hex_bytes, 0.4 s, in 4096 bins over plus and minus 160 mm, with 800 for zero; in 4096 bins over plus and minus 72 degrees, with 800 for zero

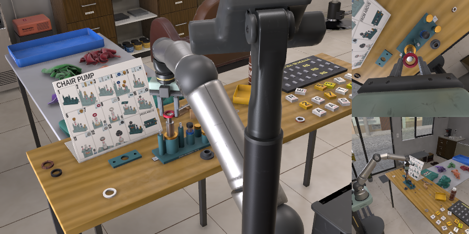R -65 692 1212, 0 100 0, 98 0 -20, 41. Base. Camera 861, -3 51 86, 100 6 0

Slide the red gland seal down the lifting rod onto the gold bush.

8047F49338027FF820A1E800800800
